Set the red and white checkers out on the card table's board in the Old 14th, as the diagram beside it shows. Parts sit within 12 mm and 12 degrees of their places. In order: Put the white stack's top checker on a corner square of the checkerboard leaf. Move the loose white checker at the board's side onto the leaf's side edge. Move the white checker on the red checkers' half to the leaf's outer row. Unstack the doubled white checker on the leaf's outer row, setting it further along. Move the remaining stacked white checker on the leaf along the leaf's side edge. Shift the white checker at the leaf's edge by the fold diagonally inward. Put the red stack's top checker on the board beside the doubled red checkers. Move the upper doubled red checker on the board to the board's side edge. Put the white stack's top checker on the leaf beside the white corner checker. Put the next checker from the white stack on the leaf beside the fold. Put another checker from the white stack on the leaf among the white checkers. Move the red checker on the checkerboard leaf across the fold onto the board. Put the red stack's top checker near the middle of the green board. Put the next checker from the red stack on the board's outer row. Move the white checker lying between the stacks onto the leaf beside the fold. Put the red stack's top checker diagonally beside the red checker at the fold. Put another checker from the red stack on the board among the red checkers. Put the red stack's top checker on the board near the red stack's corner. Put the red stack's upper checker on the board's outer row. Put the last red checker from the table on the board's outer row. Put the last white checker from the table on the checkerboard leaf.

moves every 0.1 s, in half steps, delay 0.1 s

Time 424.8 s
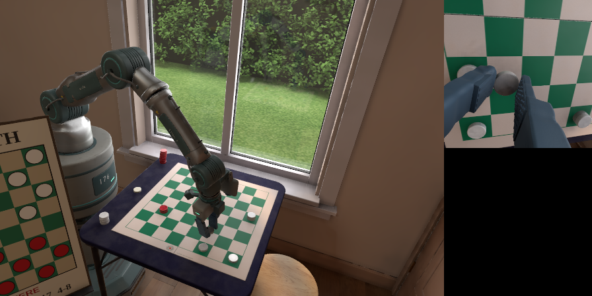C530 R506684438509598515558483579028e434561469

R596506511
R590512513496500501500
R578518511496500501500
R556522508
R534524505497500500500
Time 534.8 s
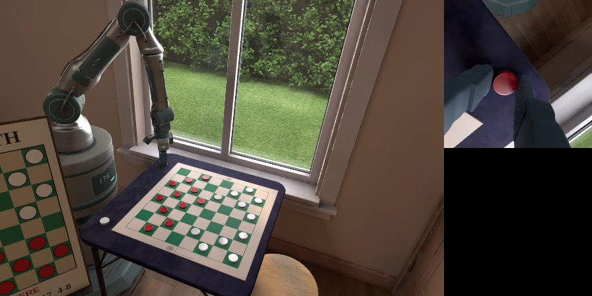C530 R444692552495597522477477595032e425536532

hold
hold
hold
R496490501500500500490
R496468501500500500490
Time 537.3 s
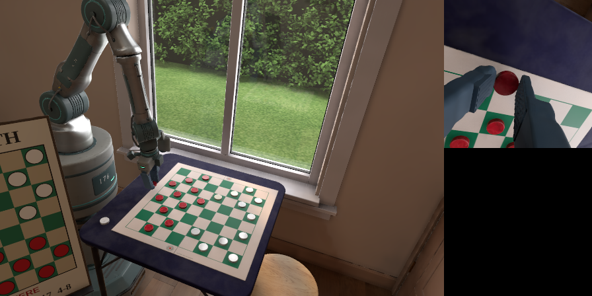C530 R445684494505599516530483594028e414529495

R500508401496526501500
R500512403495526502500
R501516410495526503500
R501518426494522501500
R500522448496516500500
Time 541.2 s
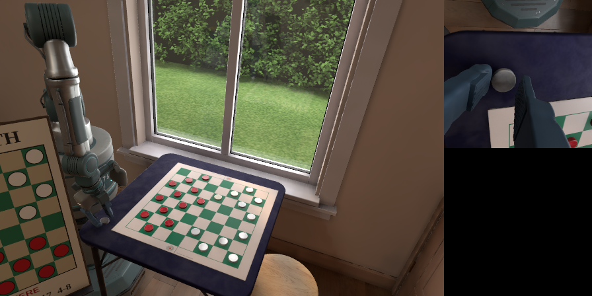C530 R412691451514597519558477578033e392535459

hold
hold
R500504503502500499492
hold
hold
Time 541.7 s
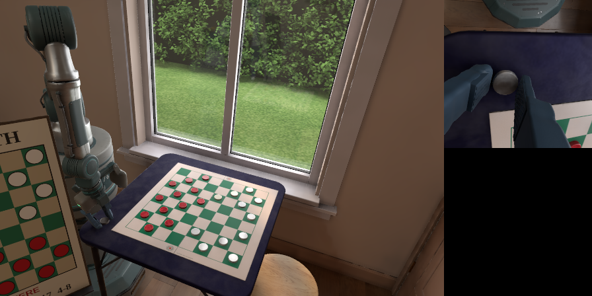C530 R412692450514597518558478579031e393536458

R501502504
R501490504500500500490
R499470506500500500490
R498462504500500500490
R497476502
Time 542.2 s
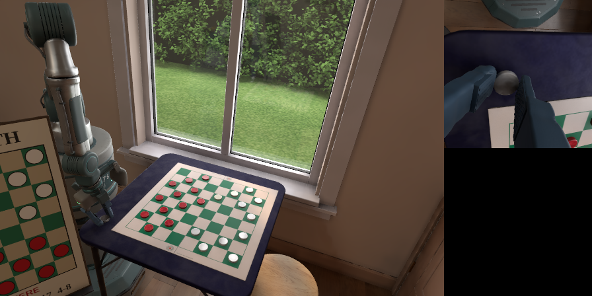C530 R412688451514597518558477578028e392534460

hold
hold
hold
R522492503
R549488505
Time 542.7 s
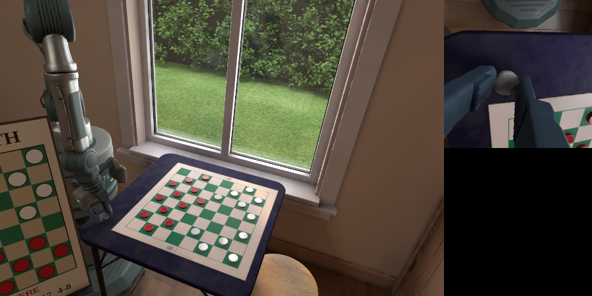C530 R412687451514597519558477578028e391532462

R576488507498500501500
R592490508498500501500
R606490507498500501500
R610490506497500500500
R612492508497500500500
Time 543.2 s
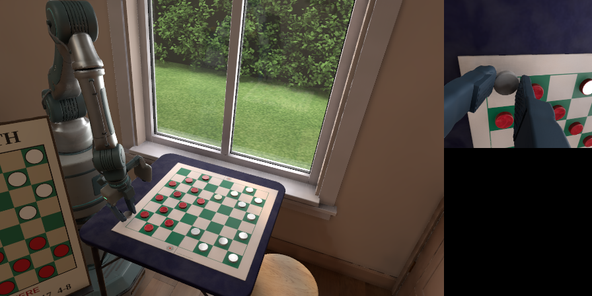C530 R436685452512598517558479579028e401533468

R610494509497500500500
R612496508497500500500
R612498508498500501500
R613498507
R613498507497500500500
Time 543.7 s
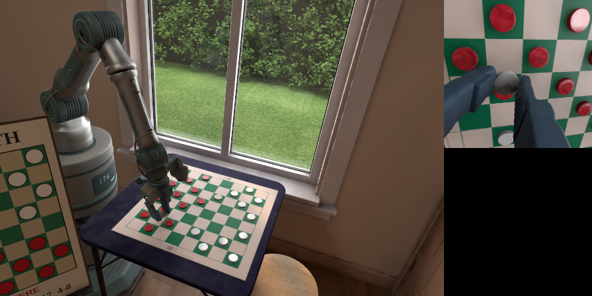C530 R465684454510598515559482579028e416539474

R610498507
R610500507497500500500
R610502507497500500500
R612504508496500501500
R612506508
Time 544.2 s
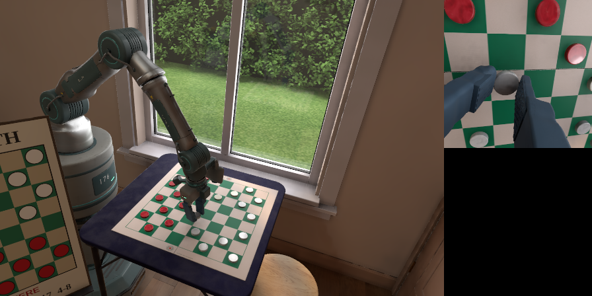C530 R495685456508599513559485580028e430549478

R610508507497500500500
R602510506
R590512507497500500500
R566518505
R544520505
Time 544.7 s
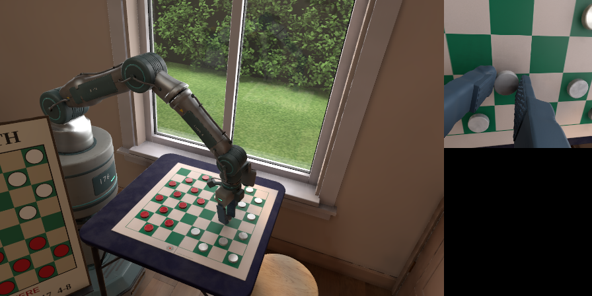C530 R522688457507599511559487580028e444567481

R520516500
R506510501499500498510
R500504500499500498505
R498500501
hold
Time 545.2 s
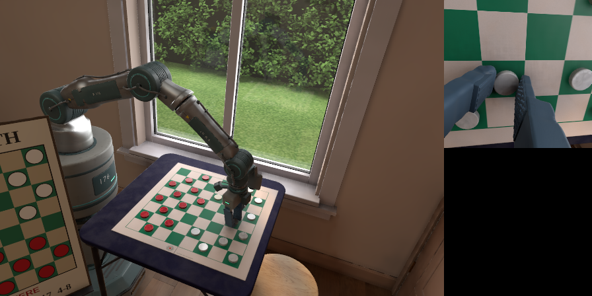C530 R526691457508599510559487580033e447574481

hold
hold
hold
R498480501
R498460504
R492436503
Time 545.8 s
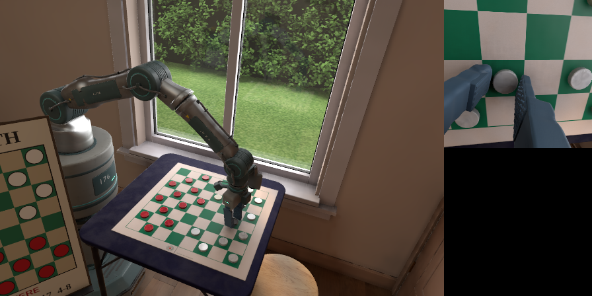C530 R526689457508599510559487580033e447573481

R480420503502500499527
R462408503504500499500
R448400504504500499500
R437400503503500498500
R430404503503500498500
